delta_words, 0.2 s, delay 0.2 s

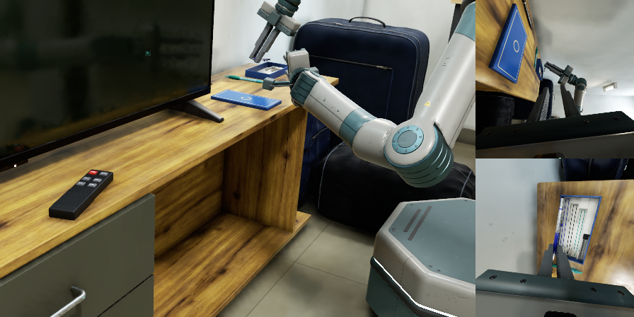R 83 395 1899, -44 89 7, 77 42 -48, 9. L 158 340 1562, -10 0 100, -21 -98 -2, 30. Base. Camera 453, 2 37 93, 100 -6 0

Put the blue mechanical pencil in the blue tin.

R right 2 down 11 away 1 tipaway 0 close 9 B500500500
